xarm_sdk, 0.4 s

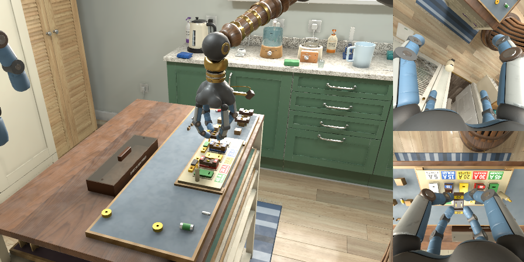R 539 -197 127, 0 0 -100, 58 82 0, 37, tips 0 -28 178, 29 0 178, 1 29 178, -28 0 178. L 522 553 510, 0 0 -100, 0 -100 0, 195, tips 0 110 179, 110 0 179, 0 -110 179, -110 0 179. Base. Camera 91 719 664, 44 -77 -46, -87 -48 -2
right.set_servo_cartesian([538.9, -196.6, 126.5, -179.9, 0.2, 144.7])
right.set_gripper_position(159)
right.move_thumb(0.0, -27.5, 178.1)
right.move_index(29.2, 0.4, 178.1)
right.move_middle(1.3, 28.6, 177.7)
right.move_ring(-27.7, -0.1, 177.8)
left.set_servo_cartesian([522.2, 553.2, 510.2, -179.9, 0.1, 0.0])
left.set_gripper_position(850)
left.move_thumb(0.0, 109.7, 178.8)
left.move_index(109.8, 0.0, 178.8)
left.move_middle(0.0, -109.8, 178.8)
left.move_ring(-109.8, 0.0, 178.8)
base.move(0.0, 0.0, 0.0)

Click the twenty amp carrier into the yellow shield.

right.set_servo_cartesian([531.8, -179.3, 95.2, -180.0, -0.1, 144.9])
right.set_gripper_position(94)
right.move_thumb(0.0, -20.4, 175.0)
right.move_index(16.2, -4.2, 172.2)
right.move_middle(-1.6, 17.7, 172.7)
right.move_ring(-17.6, 2.4, 173.4)
left.set_servo_cartesian([522.1, 552.6, 510.5, -180.0, 0.1, 0.0])
base.move(0.0, 0.1, 0.0)
